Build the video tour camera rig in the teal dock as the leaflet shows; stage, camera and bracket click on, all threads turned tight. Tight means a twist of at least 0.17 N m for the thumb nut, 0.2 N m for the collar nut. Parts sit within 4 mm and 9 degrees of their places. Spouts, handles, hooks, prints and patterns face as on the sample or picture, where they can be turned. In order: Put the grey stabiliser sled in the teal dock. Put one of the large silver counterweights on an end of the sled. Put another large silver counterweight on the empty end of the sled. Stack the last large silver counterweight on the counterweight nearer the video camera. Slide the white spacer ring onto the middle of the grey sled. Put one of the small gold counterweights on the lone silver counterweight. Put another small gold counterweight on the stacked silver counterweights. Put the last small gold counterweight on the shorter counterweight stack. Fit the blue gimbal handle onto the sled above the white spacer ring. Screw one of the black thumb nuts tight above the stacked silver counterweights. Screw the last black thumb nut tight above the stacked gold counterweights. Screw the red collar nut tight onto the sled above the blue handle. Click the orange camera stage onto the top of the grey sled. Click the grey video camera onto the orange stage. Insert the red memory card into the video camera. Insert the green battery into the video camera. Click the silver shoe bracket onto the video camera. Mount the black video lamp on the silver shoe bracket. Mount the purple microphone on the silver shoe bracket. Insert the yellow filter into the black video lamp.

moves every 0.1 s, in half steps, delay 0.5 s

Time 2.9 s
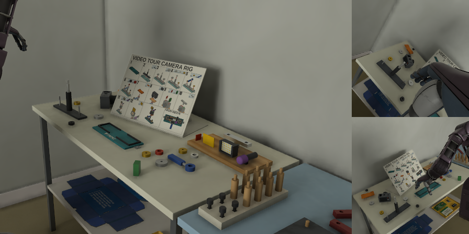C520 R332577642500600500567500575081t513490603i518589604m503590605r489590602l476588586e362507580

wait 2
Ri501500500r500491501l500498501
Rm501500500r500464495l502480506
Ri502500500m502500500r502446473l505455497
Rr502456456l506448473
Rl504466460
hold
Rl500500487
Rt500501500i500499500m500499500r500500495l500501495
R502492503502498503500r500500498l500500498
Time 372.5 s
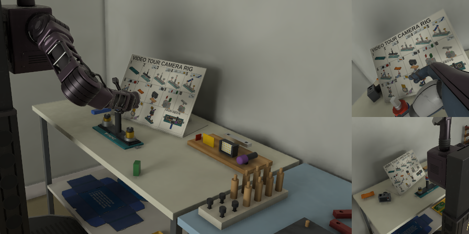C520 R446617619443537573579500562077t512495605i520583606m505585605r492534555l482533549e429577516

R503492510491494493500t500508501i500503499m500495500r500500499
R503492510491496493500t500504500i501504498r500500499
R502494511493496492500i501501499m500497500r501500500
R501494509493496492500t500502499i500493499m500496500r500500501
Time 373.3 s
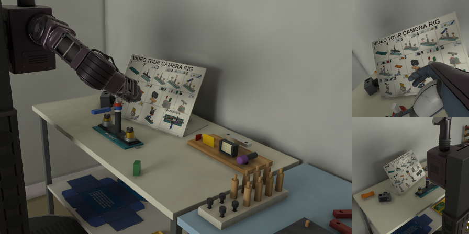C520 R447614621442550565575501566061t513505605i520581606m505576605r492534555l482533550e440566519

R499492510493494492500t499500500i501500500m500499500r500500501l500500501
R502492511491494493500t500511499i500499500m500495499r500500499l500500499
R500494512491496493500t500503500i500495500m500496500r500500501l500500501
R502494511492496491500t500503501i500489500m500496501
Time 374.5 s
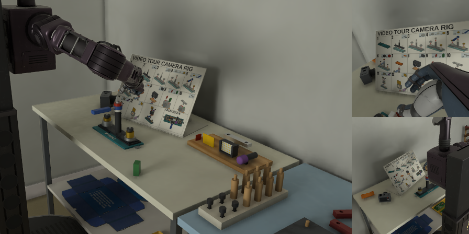C520 R449610625446567550568500573030t513520604i520563606m505561605r492534555l482533550e446561524

R501496509492496491500t500500501i500496500m500497500
R501496509494496490500t501505499m500497499r500500499l501500499
R501496509495496491500t502518494i499490497m500491497r500500498l501500498
R501498509493494492500t500504500i500495500m500496500r500501500l501500500e508504509
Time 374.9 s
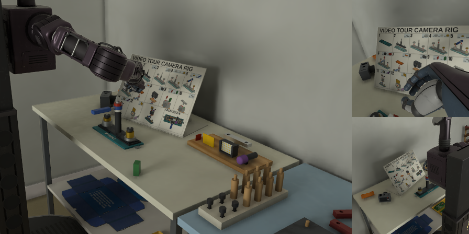C520 R450610627448573545565500576012t513530603i520554605m505554604r492533555l482533549e447562525

R501502509493494492500r500500501e509504511
R499504510493496492500t499496503i501499501m500498502l500500501
Rt499500501i500496500m500497501
Rt500503500i500495500m500496500
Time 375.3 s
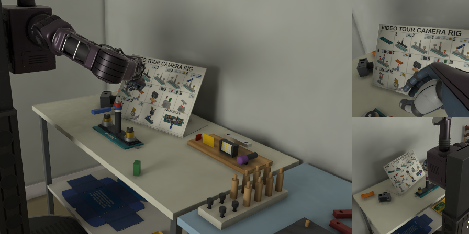C520 R450609628452578540563500577010t513529604i520551605m505551604r492534555l482533550e448564526

R498500501t500504500
Rt501511496i499496498m500495497r500500499l500500499
Rt503522490i497490495m499489494r500500497l500500498
Rt503525487i497488494m499488493l501500498 B496501496
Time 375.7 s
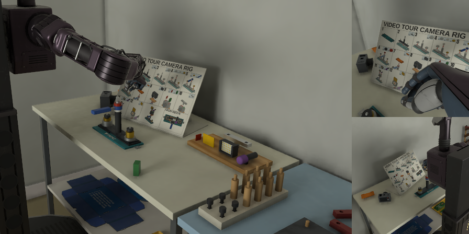C520 R451609629454582535561501579002t513532604i520546605m505547605r492534556l482533550e450565529

Rt502515494i498492497m499493497l501500498 B485504483
Rt500504498i498498499m500498499r500500498l501500498 B470509466
Rt499495502i498502501m501502502r500500498 B457515452
R486494497501500497500t499495501m500502501r500500498l500500498 B451518445
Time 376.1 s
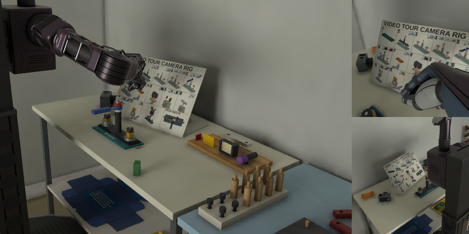C520 R451610629454582535561501579000t513537604i520543605m505543604r492534555l482533550e450566529

Ri500500501r500501498 B449518443
Ri500499500m500502501l500501499 B454516448
B464512459
Rr500501500 B478507475
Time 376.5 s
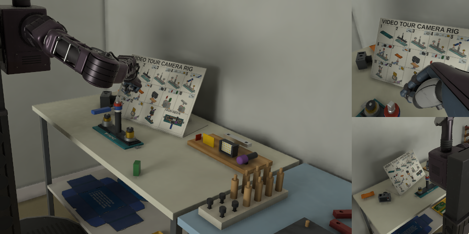C520 R445610619456582538566501575000t513543602i520542605m504540603r492533552l483533547e440566522

Rm500502502
Rt498497500i500501500
Ri500501500
Rt498497500m499503501
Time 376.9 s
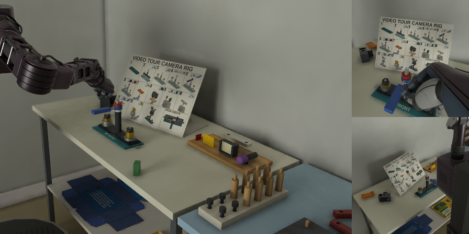C520 R424609598464582544578500563000t513541602i521543606m504540603r492534550l482533545e405566502

hold
R496498500l500500501
Rt499497501i500499500
hold
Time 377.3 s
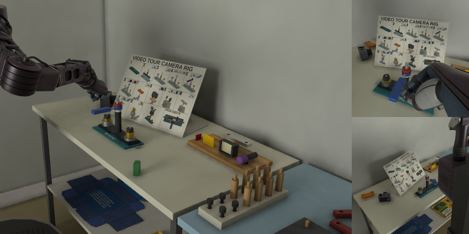C520 R422610595465582545579500561000t513541601i521543606m504540604r492535550l482534545e395566498

hold
hold
R501496506494496494500
R505494513487492489500
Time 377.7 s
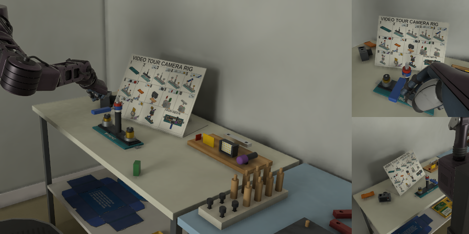C520 R421609595465582545579500561000t513540601i521544606m504540604r492535550l482534546e395566498

R507502519480488482500
R509512523476488479500t498498501
R509518523475486478500i499499499
R511518522475486478500
R510520520476486475500
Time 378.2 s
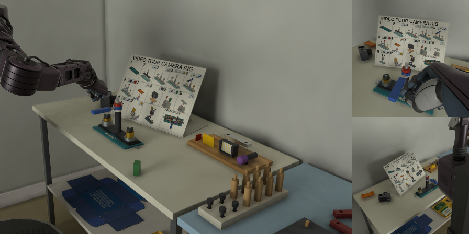C520 R422610595465583544579500562000t513540601i522544606m504541604r492535550l482534546e396566498

R508520521477486474500
R508522521477486474500
R508524521478486476500
R507526519482488478500i499498500
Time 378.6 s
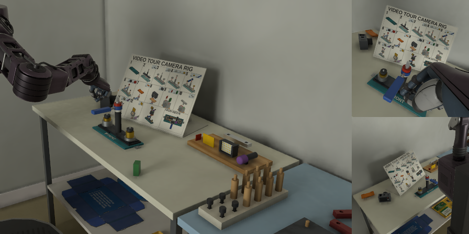C520 R424611598474592528573500568000t513540601i521543606m503541604r492535550l482534546e401572505

R505526516486490480500
R501518509
R498508504495498496500
hold
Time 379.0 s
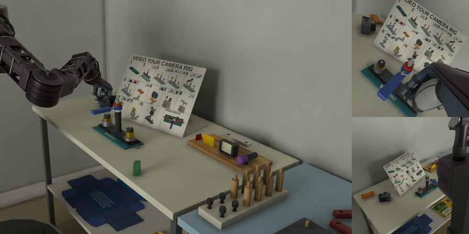C520 R426616601488599511566500575000t513540601i521544605m503541604r492535550l482534546e406578512

hold
hold
hold
hold
